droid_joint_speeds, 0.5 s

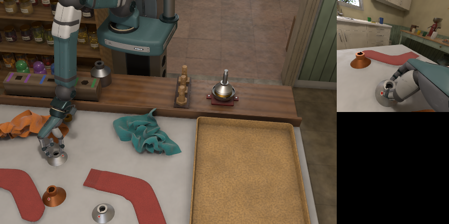R joints 9 54 110 -30 44, 648 -60 34, 34 37 -86, 73 -68 0, 16, tips 15 24 125, 15 67 126, 7 44 69. Torso joints 701. Base. Camera 1409 628 1163, -68 -21 -70, -30 95 0

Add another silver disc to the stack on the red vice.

[0.00, 0.00, 0.07, -0.19, 0.20, 0.99, 0.000, 0.000, 0.000, 0.000, 0.000, 0.000, 0.000, 0.000, -0.008, 0.000, 0.000, 0.000, 0.000]
